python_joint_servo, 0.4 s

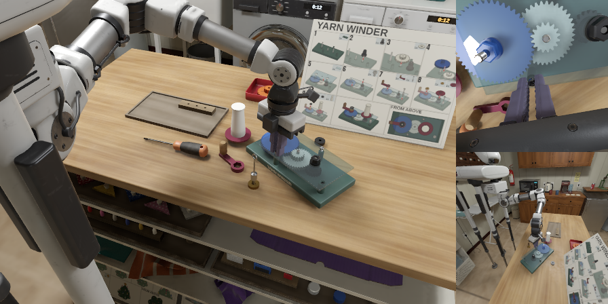R joints -13 102 104 105 82 74 -61, 631 -297 892, 0 1 -100, -47 -88 -1, 10. Torso joints 665. Base. Camera -60 -451 1470, 71 29 -64, 37 -93 -1
arm.servo_j([-0.228, 1.787, 1.819, 1.839, 1.424, 1.288, -1.070])
arm.gripper.move(0.010)
torso.move(0.665)
base.move(0.000, 0.000, 0.000)

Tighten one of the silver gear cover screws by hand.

arm.servo_j([-0.234, 1.745, 1.787, 1.832, 1.452, 1.328, -0.117])
arm.gripper.move(0.006)
